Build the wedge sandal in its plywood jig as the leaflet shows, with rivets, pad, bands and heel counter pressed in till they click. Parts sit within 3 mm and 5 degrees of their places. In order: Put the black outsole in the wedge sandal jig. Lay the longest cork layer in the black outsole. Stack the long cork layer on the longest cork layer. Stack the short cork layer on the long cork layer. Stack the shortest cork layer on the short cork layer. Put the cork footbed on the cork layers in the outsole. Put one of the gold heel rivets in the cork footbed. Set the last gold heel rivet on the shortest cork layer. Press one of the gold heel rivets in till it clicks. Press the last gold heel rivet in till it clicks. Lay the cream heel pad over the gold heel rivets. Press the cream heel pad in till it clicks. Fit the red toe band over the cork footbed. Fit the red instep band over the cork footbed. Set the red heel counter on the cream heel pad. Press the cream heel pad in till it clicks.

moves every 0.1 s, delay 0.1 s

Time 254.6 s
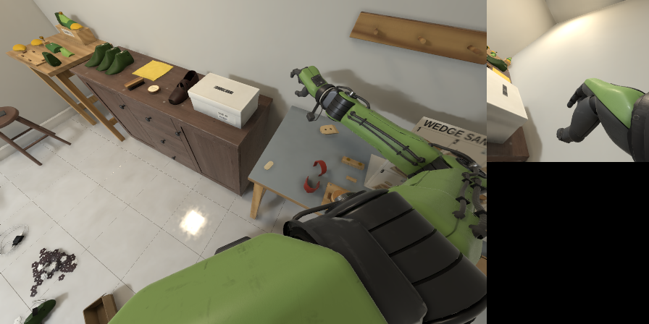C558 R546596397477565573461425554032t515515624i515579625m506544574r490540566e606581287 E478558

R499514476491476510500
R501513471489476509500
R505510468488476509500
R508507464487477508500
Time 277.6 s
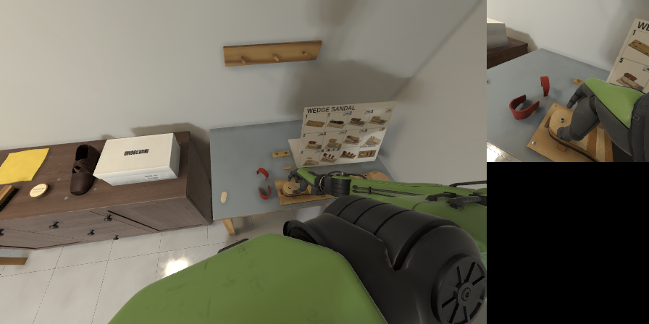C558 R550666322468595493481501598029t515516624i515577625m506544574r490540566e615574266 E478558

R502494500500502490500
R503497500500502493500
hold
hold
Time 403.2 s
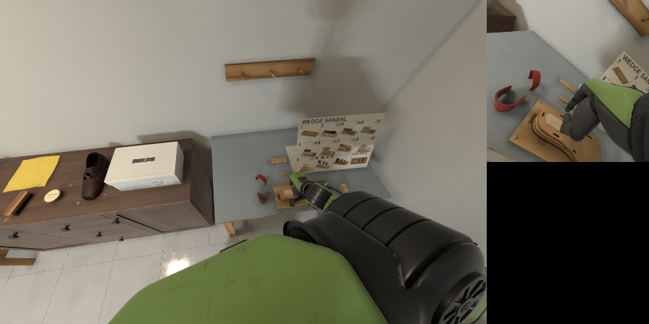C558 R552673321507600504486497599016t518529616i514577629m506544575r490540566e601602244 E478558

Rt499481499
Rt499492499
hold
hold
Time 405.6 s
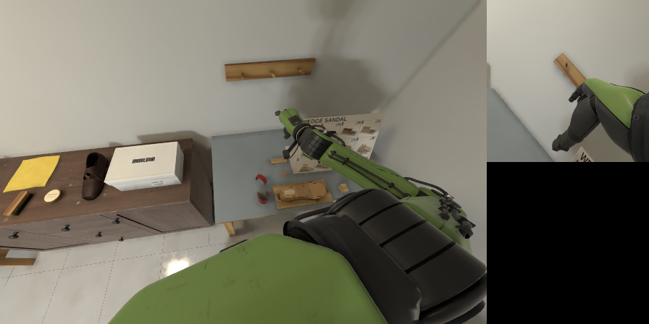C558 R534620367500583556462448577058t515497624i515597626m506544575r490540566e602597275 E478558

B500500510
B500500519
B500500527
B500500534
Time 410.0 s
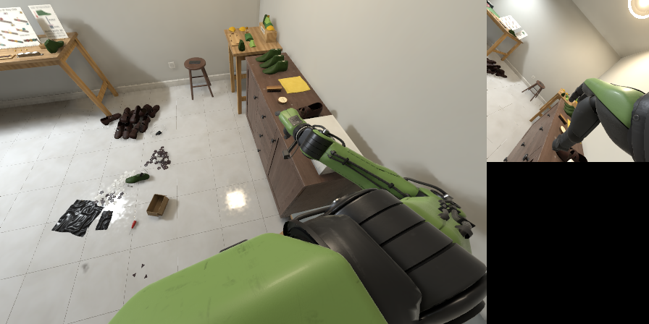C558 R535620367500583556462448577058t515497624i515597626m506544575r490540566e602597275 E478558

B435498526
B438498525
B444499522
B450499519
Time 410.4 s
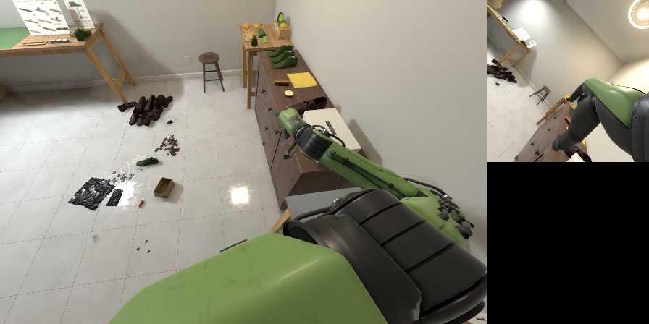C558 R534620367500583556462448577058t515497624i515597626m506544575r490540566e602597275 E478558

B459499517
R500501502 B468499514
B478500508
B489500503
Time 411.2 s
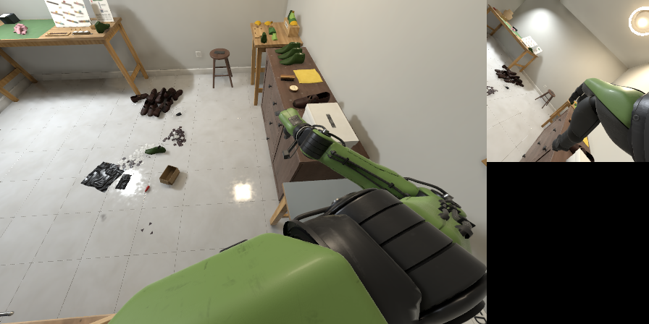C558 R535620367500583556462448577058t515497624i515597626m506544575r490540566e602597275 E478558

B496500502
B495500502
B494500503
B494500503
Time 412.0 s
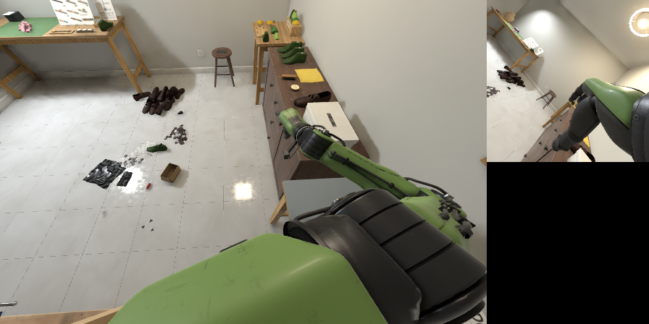C558 R535621367500583556462448577058t515497624i515597626m506544575r490540566e602597274 E478558

B491500504
B490500504
B490500504
B490500504
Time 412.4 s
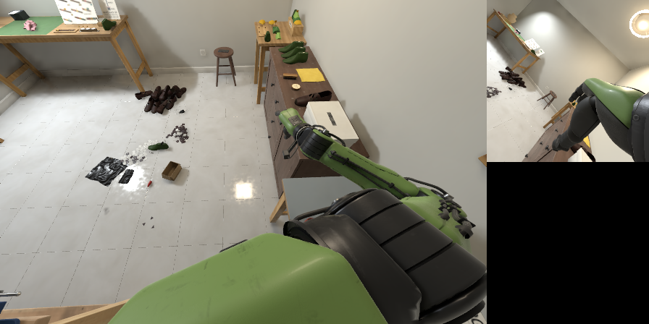C558 R535621367500583556462448577058t515497624i515597626m506544575r490540566e602597274 E478558

B489500505
B489500505
B489500505
B489500504
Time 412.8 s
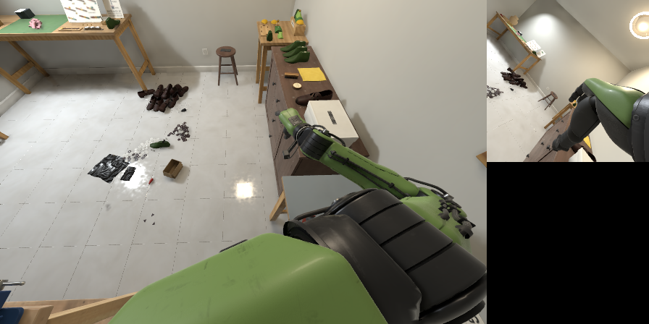C558 R535620367500583556462448577058t515497624i515597626m506544575r490540566e602597275 E478558

B489500504
B490500504
B490500505
B490500504
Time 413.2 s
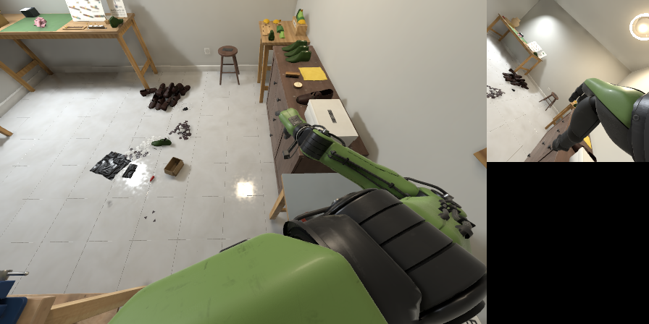C558 R535620367500583556462448577058t515497624i515597626m506544575r490540566e602597275 E478558

B490500504
B491500504
B492500504
B493500503
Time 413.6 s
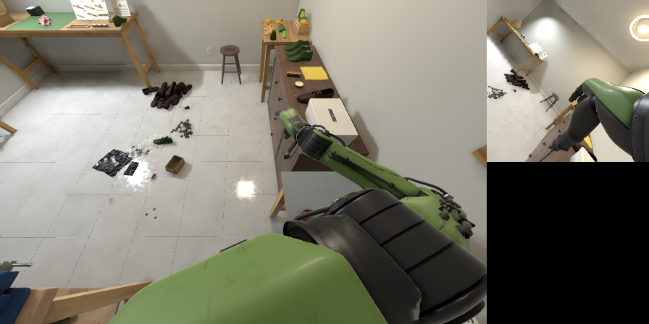C558 R535620367500583556462448577058t515497624i515597626m506544575r490540566e602597275 E478558

B493500503
B494500502
B495500502
B496500502
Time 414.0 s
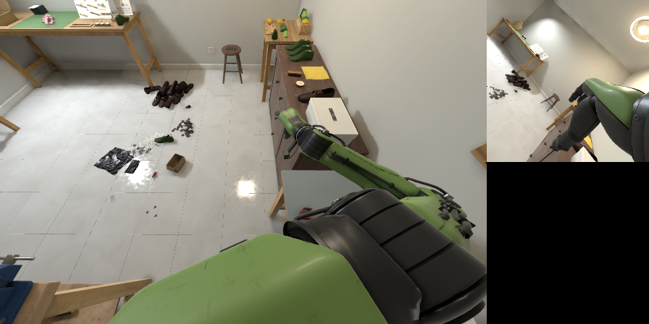C558 R535620367500583556462448577058t515497624i515597626m506544575r490540566e602597275 E478558

B496500502
hold
hold
hold
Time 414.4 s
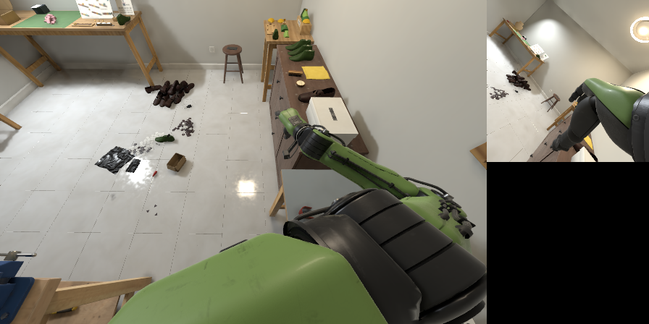C558 R535620367500583556462448577058t515497624i515597626m506544575r490540566e602597275 E478558

hold
hold
hold
hold
hold
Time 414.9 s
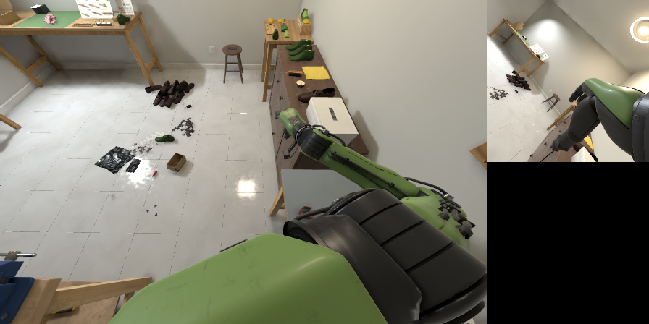C558 R535620367500583556462448577058t515497624i515597626m506544575r490540566e602597275 E478558

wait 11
B500500498
B500500490
B500500479
R501500500500500500500 B500500468
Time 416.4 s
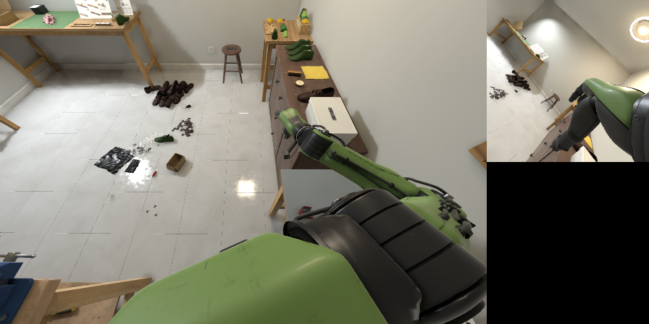C558 R535620367500583556462448577058t515497624i515597626m506544575r490540566e602597274 E478558

B500500458
B500500448
B500500440
R500499499 B500500435
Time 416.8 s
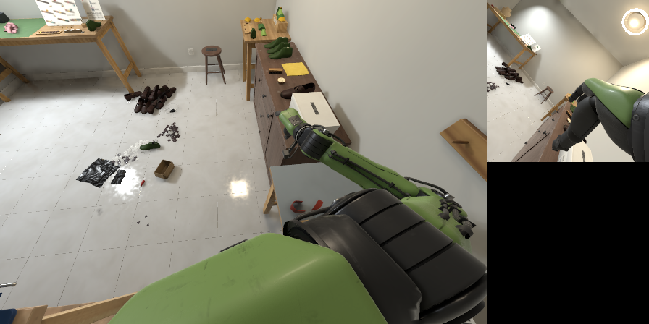C558 R535621367500583556462448577058t515497624i515597626m506544575r490540566e602597275 E478558

B500500429
B500500424
R501500500 B500500421
B500500420
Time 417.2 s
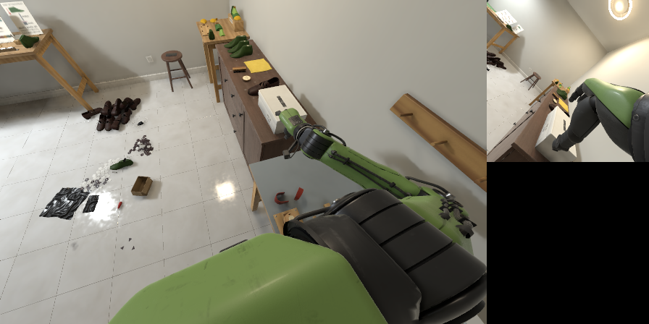C558 R535620367500583556462448577058t515497624i515597626m506544575r490540566e604596272 E478558

B500500419
B500500422
B500500425
B500500430
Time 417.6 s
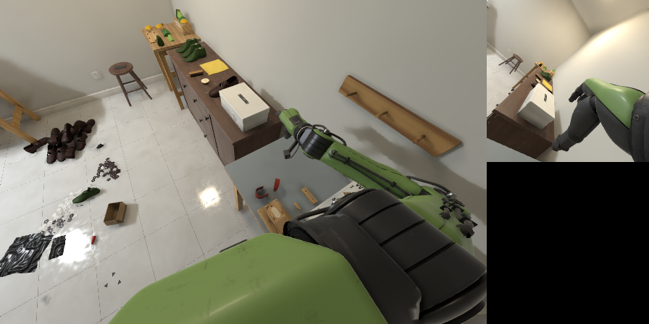C558 R535620367500583556462448577058t515497624i515597626m506544575r490540566e603595275 E478558

B500500436
R499500500 B500500443
B500500452
B500500462
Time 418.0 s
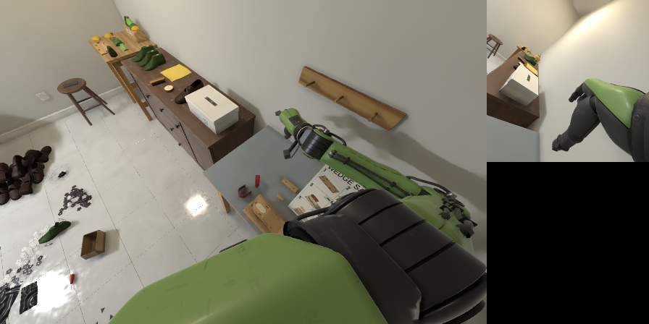C558 R535620367500583556462448577058t515497624i515597626m506544575r490540566e602596275 E478558

R499500500 B500500471
R498500500 B500500482
B500500492
hold
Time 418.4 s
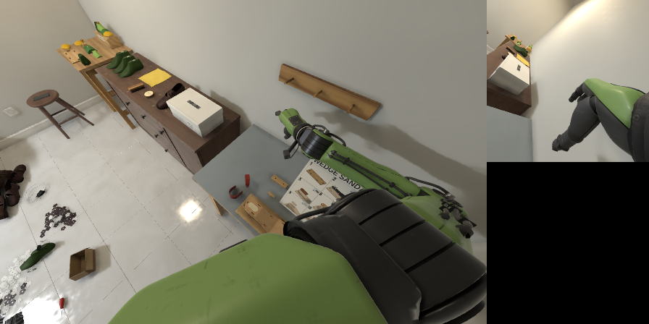C558 R535621367500583556462448577058t515497624i515597626m506544575r490540566e602596275 E478558

R499500500
hold
hold
hold
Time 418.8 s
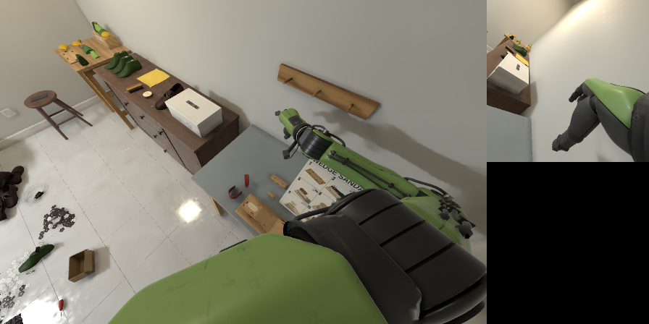C558 R535620367500583556462448577058t515497624i515597626m506544575r490540566e602597275 E478558

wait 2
R504507503499499501500
R509515507498497503500
R514521509497495505500
R518524510496494506500
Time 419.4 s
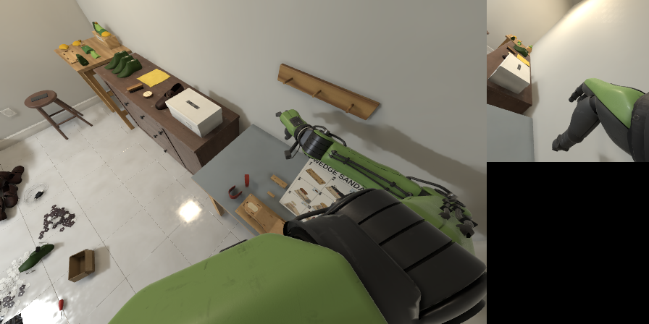C558 R536624368498583555462448577058t515497624i515597626m506544575r490540566e604595275 E478558

R521525508495494507500
R523524505494494507500
R524522502493494507500
R527520500493494506500
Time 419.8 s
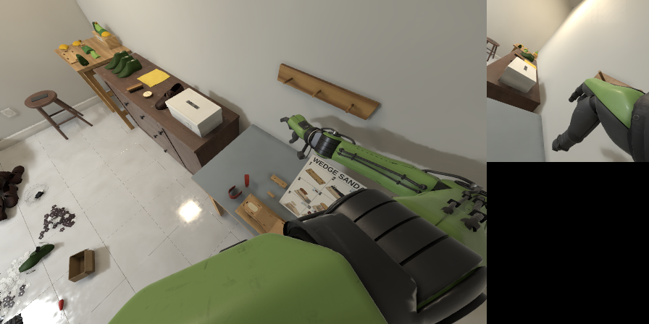C558 R544634371485586548460450577058t515497624i515597626m506544575r490540566e608586275 E478558

R529518498492494505500
R531517495492494505500
R535517492491493503500
R538517488491493501500
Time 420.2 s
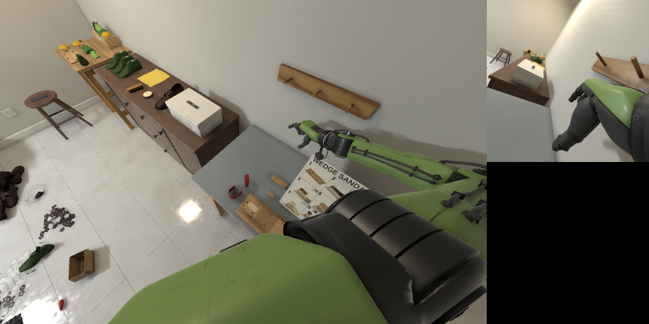C558 R556643370473589536457455578058t515497624i515597626m506544575r490540566e611577277 E478558

R540516485492493499500
R541515483493493497500
R541514481494493495500
R540514480495492494500
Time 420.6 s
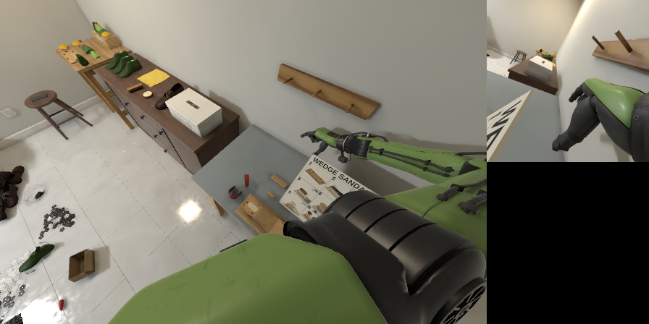C558 R574650363471593522448465578058t515497624i515597626m506544575r490540566e612570279 E478558

R539515480497492492500
R539515479499492490500
R538515478500492488500
R537515477501492488500
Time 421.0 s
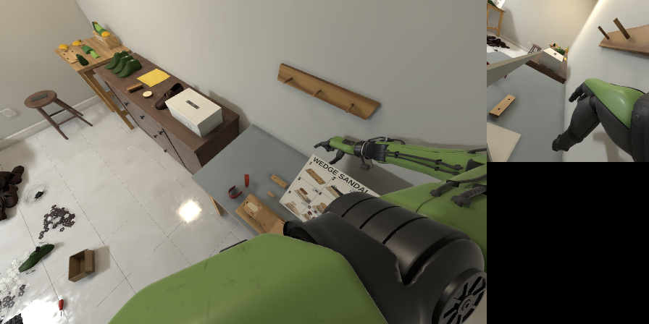C558 R591656354479597515436475572058t515497624i515597626m506544575r490540566e613567279 E478558

R537514476501491488500
R538512475501491487500
R538510474501490487500
R537509474501490488500
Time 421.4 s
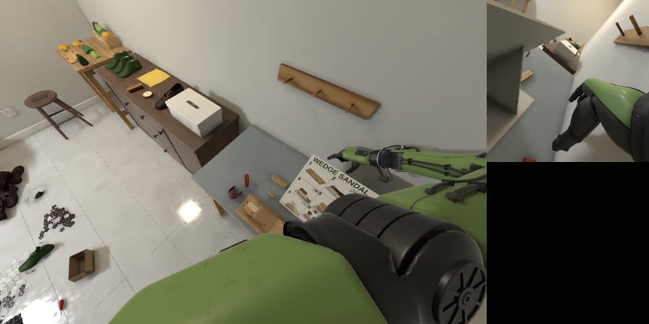C558 R606662346493599515425484564058t515497624i515597626m506544575r490540566e614566278 E478558

R531506478501491490500
R523503484500494493500
R512502491499497496500
hold
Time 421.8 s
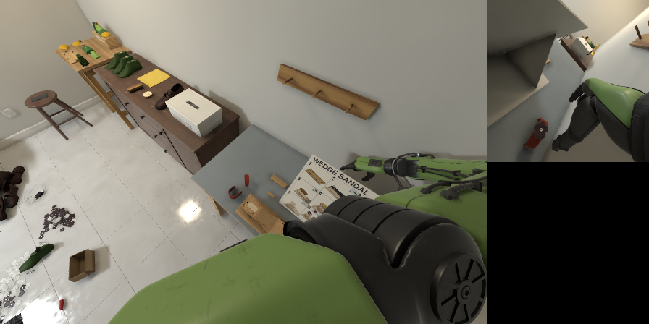C558 R622665335507598517415497553058t515497624i515597626m506544575r490540566e614566276 E478558

hold
R500500501500500500500
hold
R500500500
hold
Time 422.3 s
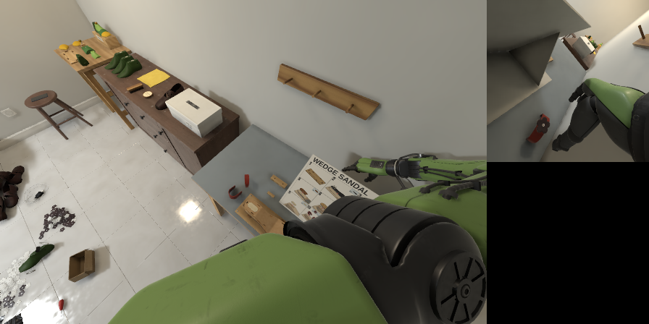C558 R623666334508598517415498552058t515497624i515597626m506544575r490540566e614566276 E478558

hold
R500502500
R500507500e500507501
R500514500e500514500
R500521500e500519500
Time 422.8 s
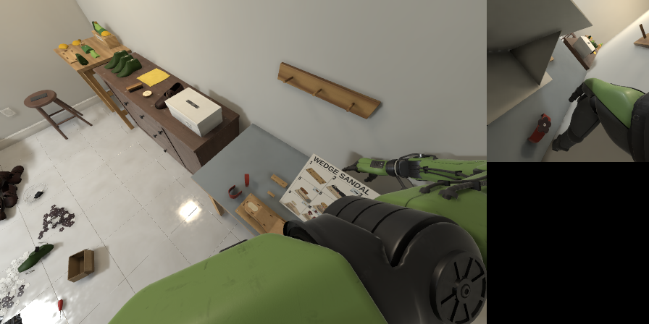C558 R623666334508598517414498552058t515497624i515597626m506544575r490540566e614565276 E478558

R500526500e500523498
R500529501e500525498
R500527501e500524498
R501523501e500522500
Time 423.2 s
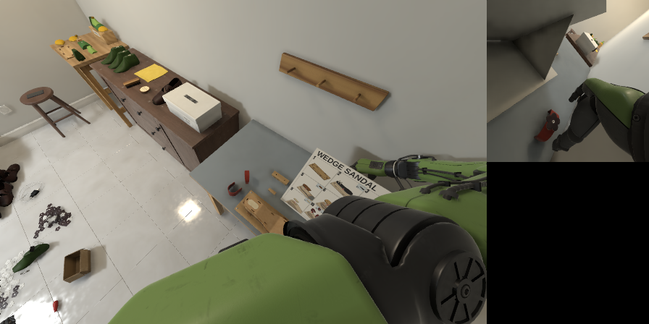C558 R623667334509598518415499552058t515497624i515597626m506544575r490540566e614565275 E478558

R501524501e500522500
R500523501e500522500
R500524501e500522500
R501523501e500522500
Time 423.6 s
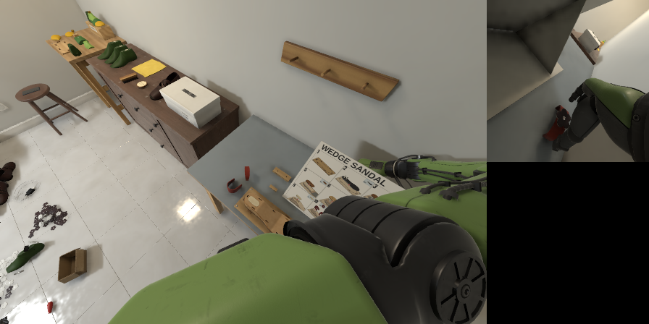C558 R623667334509598517415499552058t515497624i515597626m506544575r490540566e614565275 E478558

R501519501e500521502
R501512501e500515502
hold
R499500500
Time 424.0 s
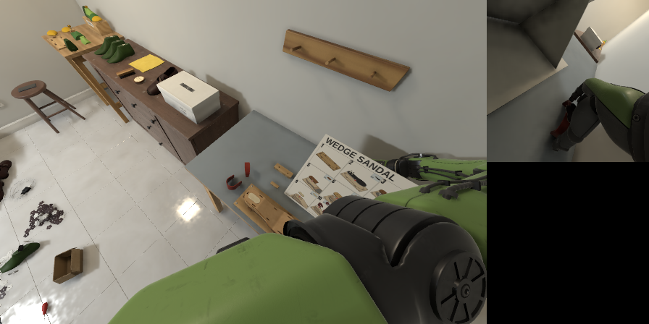C558 R623665334508598517414498552058t515497624i515597626m506544575r490540566e614566276 E478558

hold
hold
hold
hold
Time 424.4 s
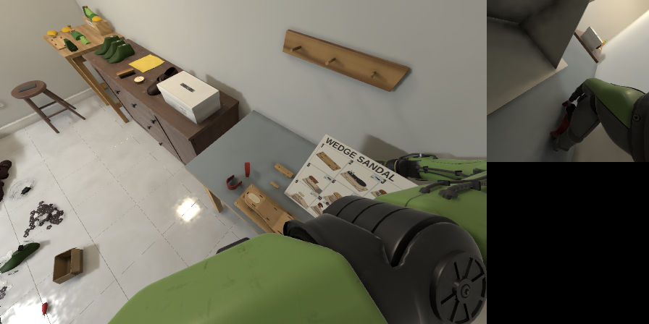C558 R623665334508598517414498552058t515497624i515597626m506544575r490540566e614566276 E478558

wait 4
R500500499
hold
hold
hold
R500500500t500505500i500495500
hold
Rt500505500i500496500
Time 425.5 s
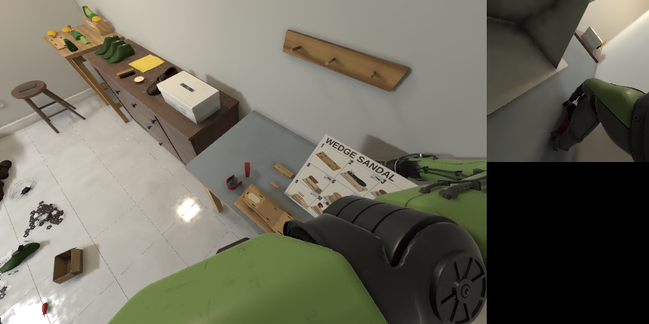C558 R623666334508598517414498552056t515498624i515595626m506544575r490540566e614566276 E478558

Rt500505500i500496500
Rt500505500i500496500
Rt500505500i500496500
Rt500503500i500498500m500500499
Ri500497500m500500497r500500498
Rt500504500i500496500r500500497
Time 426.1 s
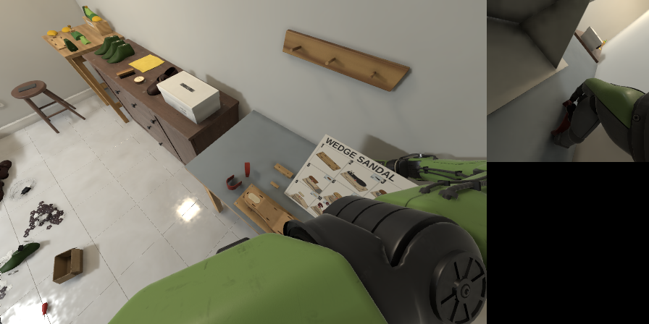C558 R623666334508598517414498552047t515505624i515590625m506544574r490540566e614566276 E478558

Rm500500497r500500497
Rt500505500i500496500m500500497r500501498
hold
hold
R500498500
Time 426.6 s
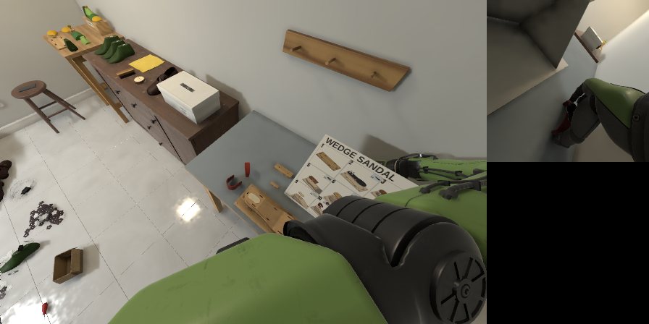C558 R623666334508598517414498552046t515506624i515589625m506544569r490541562e614566276 E478558

R500493500e500493500
R500486500e500485500
R499478499e500480501
R499473499e500477502
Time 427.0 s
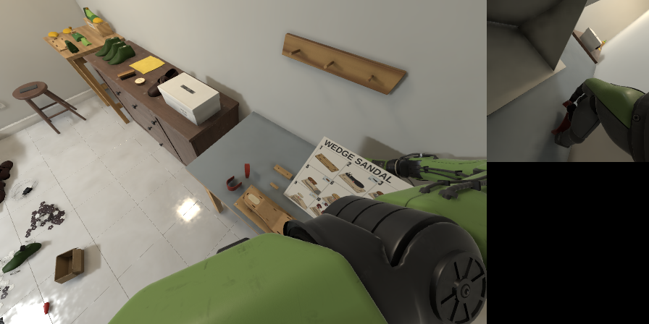C558 R623665334508598517414498552045t515506624i515588625m506544569r490541562e614567276 E478558

R499472499t500505500i500495500r500500499e500476502
R499474499e500477501
R499476499e500478501
R499476499e500478500
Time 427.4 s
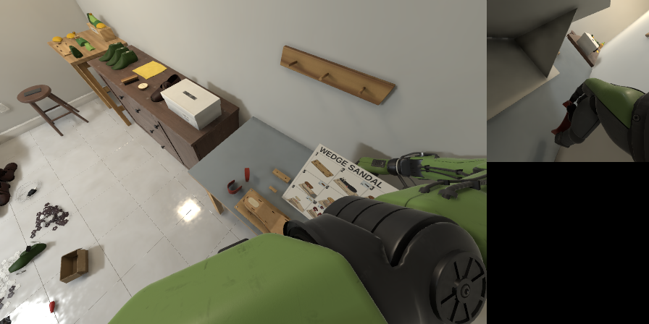C558 R624664334507598516414498551044t515507624i515588625m506544569r490541561e614567276 E478558

R498475498e500477501
R498476499e500477500
R499476499e500478500
R499479499e500479499
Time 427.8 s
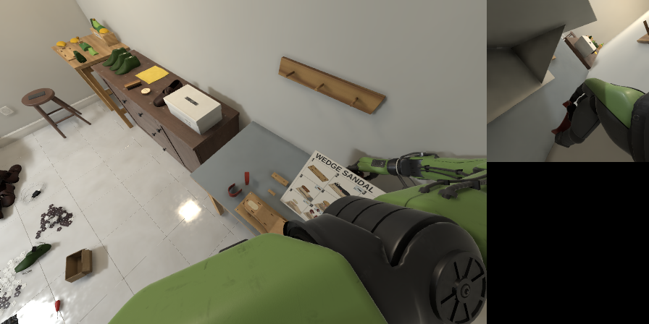C558 R623665334507598517414498551044t515507624i515587625m506544569r490541561e614567276 E478558

R499486499e500483498
R499494499
hold
hold
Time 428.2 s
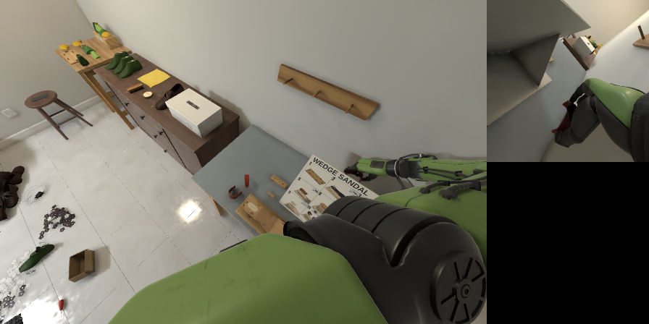C558 R623666334508598517414498552043t515507624i515587625m506544569r490541561e614566276 E478558

hold
hold
hold
hold
hold
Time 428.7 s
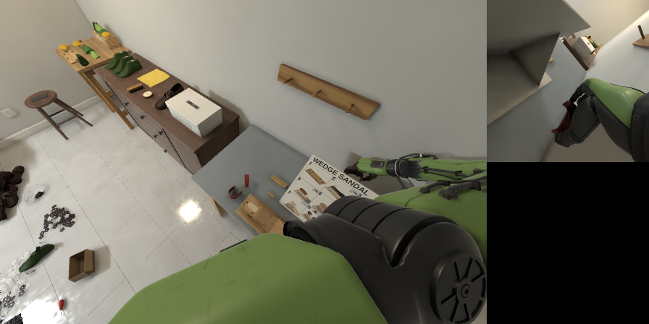C558 R623666334508598517414498552043t515507624i515587625m506544569r490541561e614566276 E478558

R490498507500503503500
R478496515499506506500
R467493522499509510500
R461490527499510512500
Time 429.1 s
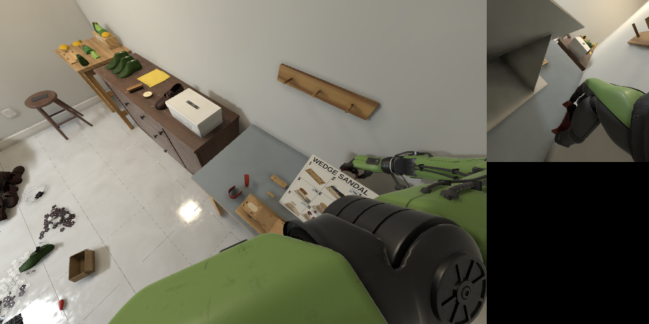C558 R617665338503599516418493557043t515507624i515587625m506544569r490541561e614566277 E478558

R459488528499511513500
R458486527499510513500
R458485525499510513500
R458483524499509512500
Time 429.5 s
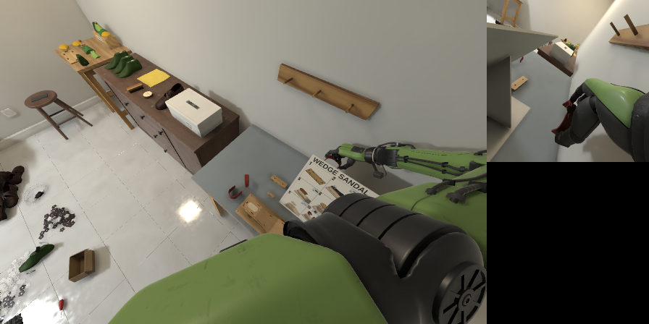C558 R599659350486598514430480569043t515507624i515587625m506544569r490541561e613566279 E478558

R458483524501509511500
R457483523502509510500
R456484521504508509500
R456483520506508507500
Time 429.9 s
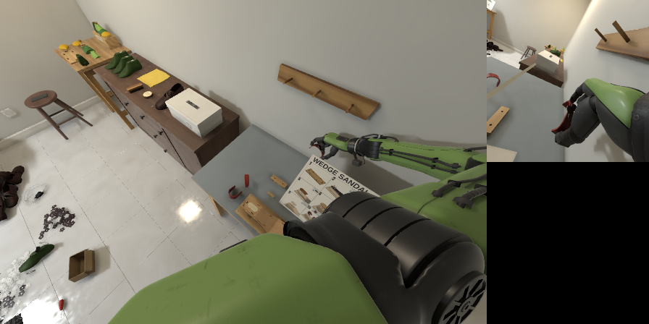C558 R580652360473595518444470577043t515508624i515587625m506544569r490541561e613567280 E478558

R455483518508508504500
R455482516509508502500
R458482513510507499500
R462482510510507497500
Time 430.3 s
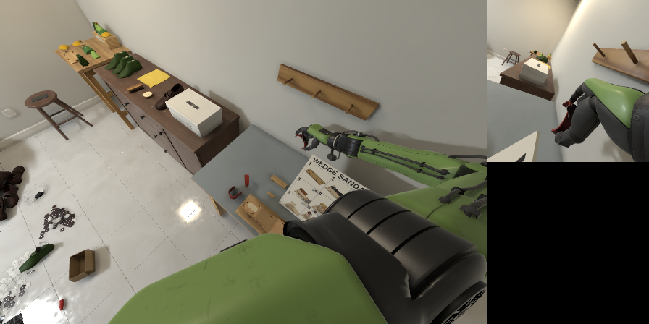C558 R561645368471590531455458579043t515508624i515587625m506544569r490541561e612573278 E478558

R465482506509507496500
R469481503508507494500
R472480499507506493500
R474479494506506493500
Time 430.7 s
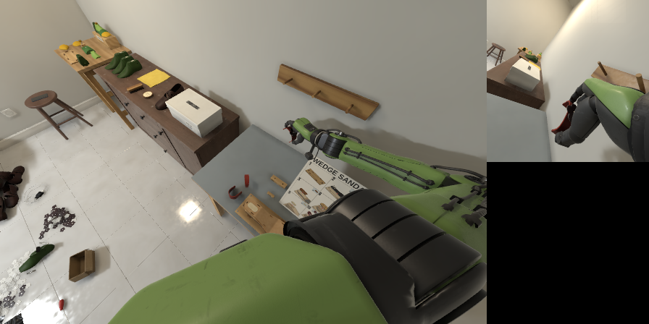C558 R547637371482587545459451577043t515508624i515587625m506544569r490541561e609582276 E478558

R477480488504506493500
R482483481501505493500
R489493471496504493500
R497505462491502494500
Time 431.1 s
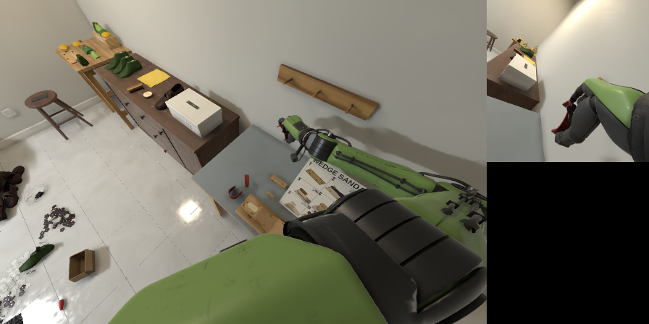C558 R539629365495587549461453579043t515508624i515587625m506544569r490541561e607588274 E478558

R503518458487500496500
R507525460484498498500
R507524467485498499500
R504518475488499500500
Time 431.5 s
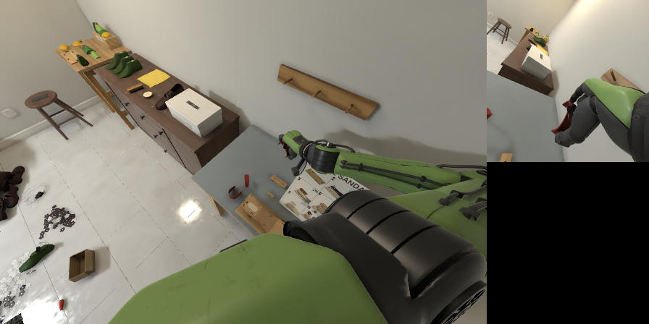C558 R540637347500595532458471586043t515508624i515587625m506544569r490541561e611577276 E478558

R502510486493499500500
hold
hold
hold
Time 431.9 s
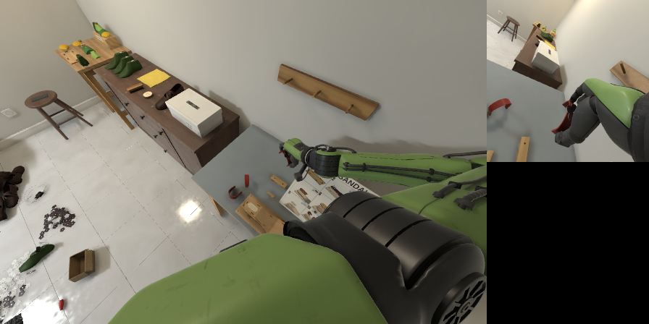C558 R541641342500597524457478588043t515508624i515587625m506544569r490541561e613568279 E478558

hold
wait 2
R500500501
hold
hold
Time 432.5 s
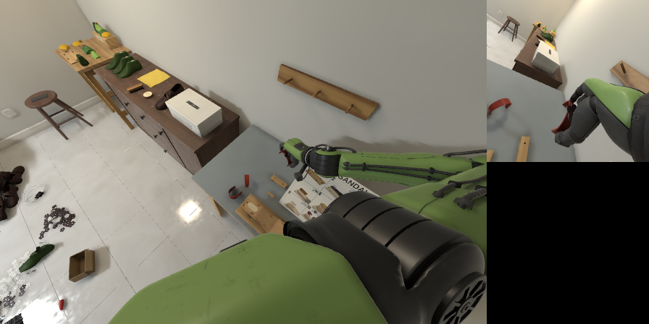C558 R541641342500597524457479588043t515508624i515587625m506544569r490541561e613568280 E478558

hold
B500500502
B500500510
B500500522
B500500535
